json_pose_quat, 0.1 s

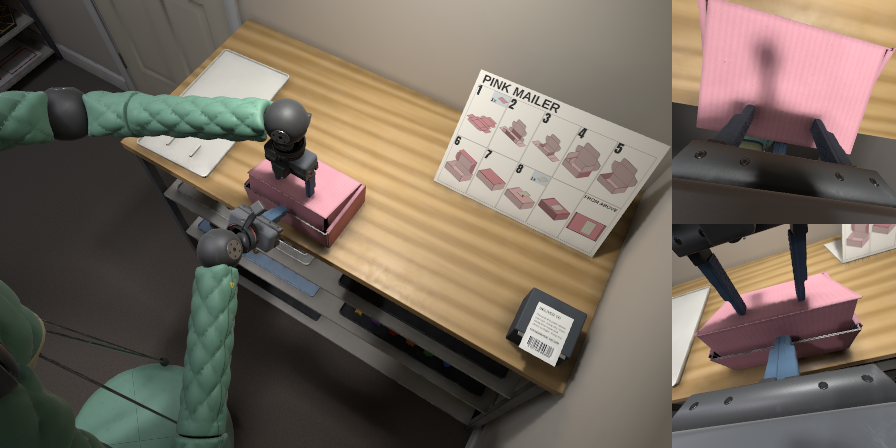R 628 -210 105, 87 -2 -50, -2 -100 -1, 0. L 698 -202 131, -2 0 -100, -3 -100 0, 79. Base. Camera 216 -646 1095, 40 28 -87, 54 -84 -2
{"right": {"position": [0.628, -0.210, 0.105], "rotation": [0.004, 0.865, -0.012, 0.501], "gripper": 0.000}, "left": {"position": [0.698, -0.202, 0.131], "rotation": [0.001, 1.000, -0.013, -0.010], "gripper": 0.079}, "base": [0.000, 0.000, 0.000]}

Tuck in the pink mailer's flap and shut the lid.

{"right": {"position": [0.604, -0.226, 0.120], "rotation": [-0.001, 0.865, -0.017, 0.502]}, "left": {"position": [0.694, -0.202, 0.121], "rotation": [-0.001, 1.000, -0.013, -0.007]}}
